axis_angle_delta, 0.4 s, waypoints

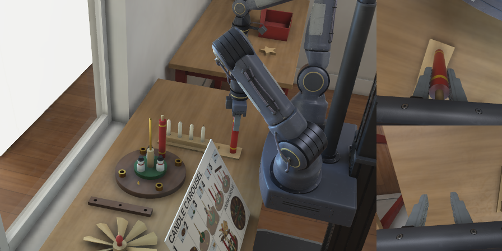R 362 -359 1011, 0 0 -100, 1 100 0, 36. L 295 -82 891, -1 0 -100, -26 96 0, 24. Base. Camera 98 1337 1873, 21 -79 -57, -96 -29 4

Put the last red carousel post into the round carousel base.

right position: 0.0 0.0 0.0; rotation: -0.50 0.09 -0.86 0.1
left position: 2.0 2.8 4.5; rotation: 0.00 -0.01 1.00 5.1; gripper: 0.0
base: 0.0 0.0 0.0
